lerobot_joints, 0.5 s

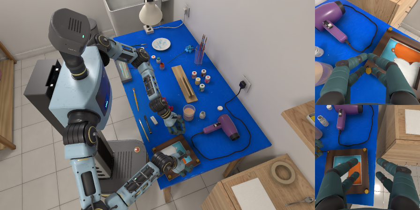R joints 11 64 -36 122 42 -53 115, 468 -229 146, 51 24 -82, 42 -91 -1, 40, tips 18 -28 131, 19 28 131, -19 28 131, -19 -28 131. L joints 42 28 -85 102 10 -54 148, 466 -18 83, 57 -35 -75, -52 -85 0, 0, tips 18 6 131, 19 -7 131, -19 -12 131, -19 16 131. Torso joints 760. Base. Camera 374 -581 1185, -3 56 -83, 100 -2 -5
{"right_j1.pos": 11.3, "right_j2.pos": 63.6, "right_j3.pos": -36.2, "right_j4.pos": 121.6, "right_j5.pos": 42.5, "right_j6.pos": -53.1, "right_j7.pos": 114.5, "right_grip.pos": 36, "right_thumb_x.pos": 18.5, "right_thumb_y.pos": -28.2, "right_thumb_z.pos": 131.0, "right_index_x.pos": 18.6, "right_index_y.pos": 27.9, "right_index_z.pos": 131.1, "right_middle_x.pos": -18.6, "right_middle_y.pos": 27.8, "right_middle_z.pos": 131.1, "right_ring_x.pos": -18.6, "right_ring_y.pos": -28.0, "right_ring_z.pos": 131.4, "left_j1.pos": 42.3, "left_j2.pos": 28.5, "left_j3.pos": -84.9, "left_j4.pos": 102.3, "left_j5.pos": 10.5, "left_j6.pos": -54.3, "left_j7.pos": 147.8, "left_grip.pos": 0, "left_thumb_x.pos": 18.4, "left_thumb_y.pos": 6.3, "left_thumb_z.pos": 130.8, "left_index_x.pos": 18.6, "left_index_y.pos": -7.0, "left_index_z.pos": 130.6, "left_middle_x.pos": -18.6, "left_middle_y.pos": -11.6, "left_middle_z.pos": 131.1, "left_ring_x.pos": -18.6, "left_ring_y.pos": 16.3, "left_ring_z.pos": 130.9, "t1.pos": 760.3, "forward.pos": 0.0, "left.pos": 0.0, "turn_left.pos": 0.0}

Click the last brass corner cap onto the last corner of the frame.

{"right_j1.pos": 11.3, "right_j2.pos": 63.5, "right_j3.pos": -36.3, "right_j4.pos": 121.5, "right_j5.pos": 42.5, "right_j6.pos": -53.1, "right_j7.pos": 114.5, "right_grip.pos": 36, "right_thumb_x.pos": 18.5, "right_thumb_y.pos": -28.7, "right_thumb_z.pos": 131.1, "right_index_x.pos": 18.6, "right_index_y.pos": 28.2, "right_index_z.pos": 131.1, "right_middle_x.pos": -18.6, "right_middle_y.pos": 28.2, "right_middle_z.pos": 131.1, "right_ring_x.pos": -18.6, "right_ring_y.pos": -28.3, "right_ring_z.pos": 131.5, "left_j1.pos": 42.3, "left_j2.pos": 25.8, "left_j3.pos": -84.8, "left_j4.pos": 96.8, "left_j5.pos": 11.4, "left_j6.pos": -51.7, "left_j7.pos": 146.8, "left_grip.pos": 0, "left_thumb_x.pos": 18.4, "left_thumb_y.pos": 4.8, "left_thumb_z.pos": 130.1, "left_index_x.pos": 18.6, "left_index_y.pos": -4.0, "left_index_z.pos": 129.3, "left_middle_x.pos": -18.6, "left_middle_y.pos": -6.6, "left_middle_z.pos": 129.4, "left_ring_x.pos": -18.6, "left_ring_y.pos": 11.2, "left_ring_z.pos": 129.3, "t1.pos": 760.3, "forward.pos": 0.0, "left.pos": 0.2, "turn_left.pos": 0.0}
